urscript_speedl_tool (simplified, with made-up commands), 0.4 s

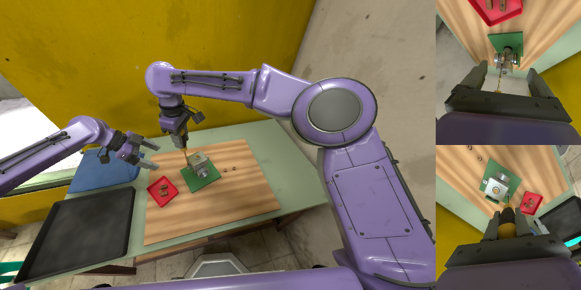R -127 365 353, 0 100 0, -31 0 -95, 30. L -240 442 343, 63 77 13, -21 0 98, 85. Base. Camera 641, 0 74 67, 100 0 0

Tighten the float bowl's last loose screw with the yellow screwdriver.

right: speedl(in_tool([0.002, -0.003, 0.000, -0.01, 0.02, 2.24]), a=5)
right: rq_move(255)
left: speedl(in_tool([0.000, 0.000, 0.000, 0.00, 0.00, 0.00]), a=5)
left: rq_move(24)
set_base([0.000, 0.000, 0.000])
